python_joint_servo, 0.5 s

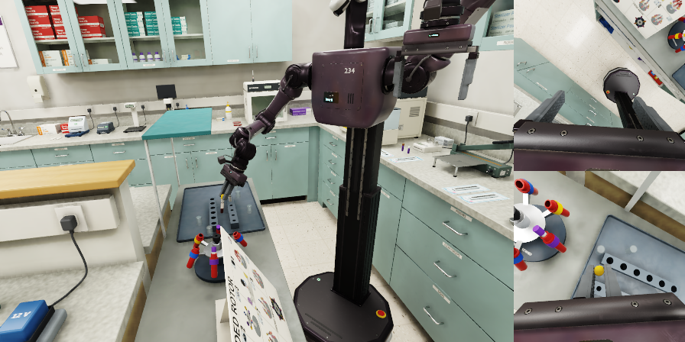R joints -1 44 -16 110 -48 -69 83, 471 -313 182, 43 -26 -87, -14 -97 22, 14. L joints -7 144 20 100 -84 54 117, 422 353 608, 0 0 -100, 0 -100 0, 110. Torso joints 941. Base. Camera 1098 518 684, -66 -66 -36, -70 72 -5
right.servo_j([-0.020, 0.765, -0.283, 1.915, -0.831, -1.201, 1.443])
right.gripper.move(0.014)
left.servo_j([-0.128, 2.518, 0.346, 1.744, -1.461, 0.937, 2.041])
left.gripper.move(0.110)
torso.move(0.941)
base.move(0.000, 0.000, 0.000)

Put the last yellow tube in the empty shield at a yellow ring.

right.servo_j([0.439, 0.591, -0.677, 1.644, -0.720, -1.349, 1.183])
right.gripper.move(0.008)
left.servo_j([-0.126, 2.516, 0.346, 1.746, -1.462, 0.937, 2.040])
